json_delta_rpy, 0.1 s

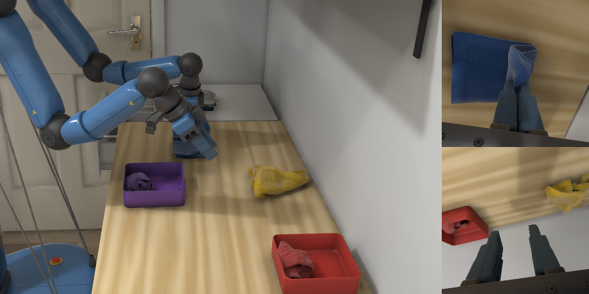R 600 -397 993, 62 -1 -78, 8 100 5, 37. L 579 59 874, 0 26 -97, 2 97 26, 6. Base. Camera 453 -1630 1590, 13 89 -43, 99 -12 3

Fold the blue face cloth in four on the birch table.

{"left": {"position": {"x": -0.4, "y": -8.9, "z": -8.7}, "rotation": {"roll": 1.8, "pitch": 0.0, "yaw": 0.0}, "grip": 0.05}}
